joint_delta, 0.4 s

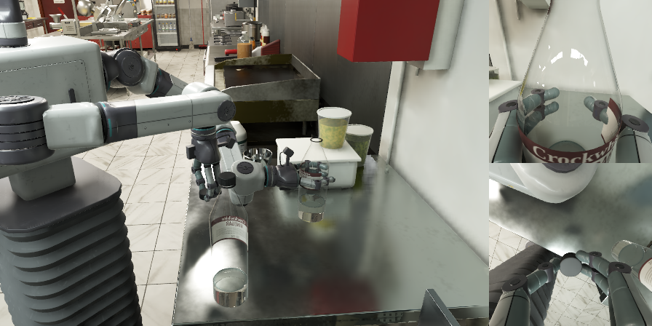R joints 93 -15 -95 64 -87 86 -88, 385 236 177, -1 0 -100, 97 -24 -1, 23, tips 0 -22 145, 12 16 146, -12 20 147. L joints 14 60 -45 103 -37 -83 -161, 556 535 163, 66 75 -5, 75 -66 0, 36, tips 0 28 142, 12 -24 144, -12 -25 144. Torso joints 349. Camera 1015 -336 648, -60 68 -42, 75 66 -1

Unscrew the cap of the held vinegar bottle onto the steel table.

R434486443475463437669484t500523491i500485494m500477491 L593436518325540509475485t500475492i500518496m500519495
